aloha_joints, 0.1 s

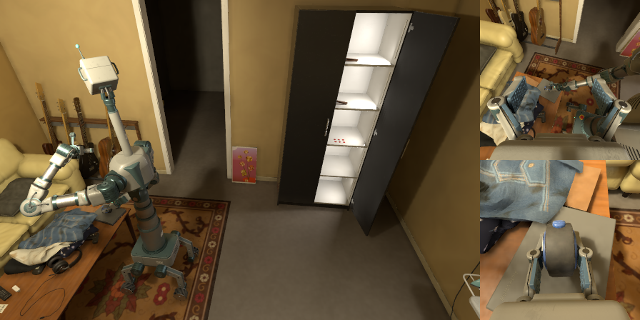R joints 3 15 -25 67 -56 -9 -104, 494 -208 75, 84 13 -52, 15 -99 0, 31. L joints 91 32 -38 136 -86 77 32, 303 -16 797, 24 -82 -52, -97 -25 -4, 96. Torso joints 323. Base. Camera -805 1232 1660, 9 -82 -57, -99 -10 0
[1.592, 0.552, -0.658, 2.368, -1.499, 1.349, 0.553, 1.00, 0.049, 0.266, -0.435, 1.174, -0.974, -0.152, -1.809, 0.33, 0.323, 0.000, 0.000, 0.000]

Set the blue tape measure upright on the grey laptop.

[1.591, 0.552, -0.657, 2.369, -1.500, 1.349, 0.553, 1.00, 0.047, 0.204, -0.346, 1.117, -1.068, -0.087, -1.805, 0.00, 0.323, 0.000, 0.000, 0.000]
